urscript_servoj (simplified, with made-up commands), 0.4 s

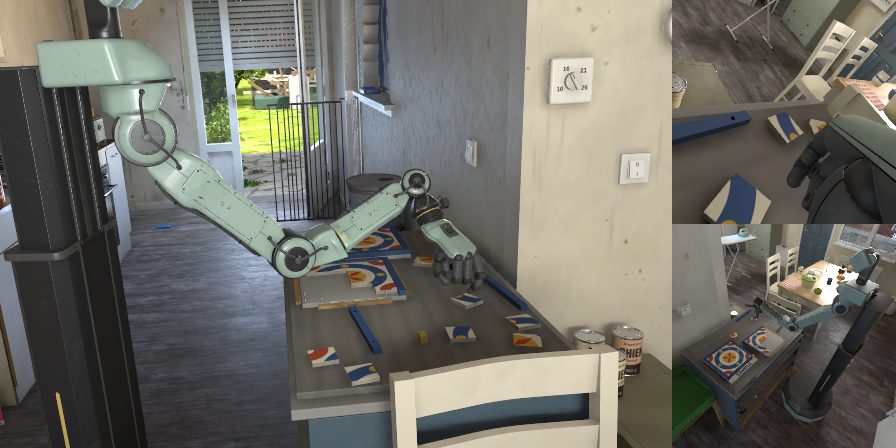R joints -27 38 78 -36 -102 62, 716 194 64, -1 0 -100, 68 -73 0, 37, tips 20 18 138, 20 95 138, 8 53 89, -14 48 79. Torso joints 621. Base. Camera 560 -1166 617, -9 96 -27, 100 8 -5
servoj([-0.4659, 0.6651, 1.3608, -0.6300, -1.7788, 1.0772])
rq_move(173)
set_thumb([0.020, 0.018, 0.138])
set_index([0.020, 0.095, 0.138])
set_middle([0.008, 0.053, 0.089])
set_ring([-0.014, 0.048, 0.079])
set_torso([0.621])
set_base([0.000, 0.000, 0.0000])

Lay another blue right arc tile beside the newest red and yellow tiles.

servoj([-0.4809, 0.7594, 1.1439, -0.6400, -1.7251, 1.2268])
set_thumb([0.020, 0.017, 0.138])
set_base([0.000, 0.000, -0.0001])
